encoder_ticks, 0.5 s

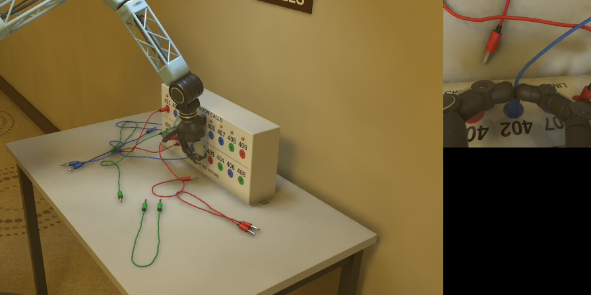R joints -12 59 -33 98 -110 -43 16, 775 -85 69, 16 20 -97, -18 97 17, 1, tips 0 -15 158, 30 124 157, 0 9 160, -30 107 171. Torso joints 663. Base. Camera 135 -1589 888, 40 81 -43, 90 -43 3
1910,2719,1669,3163,799,1553,2226,1,0,-15,158,30,124,157,0,9,160,-30,107,171,663,0,0,2048

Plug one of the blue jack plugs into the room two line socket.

1907,2719,1667,3164,800,1554,2237,25,0,-25,158,30,125,156,0,23,160,-30,133,148,663,0,0,2048
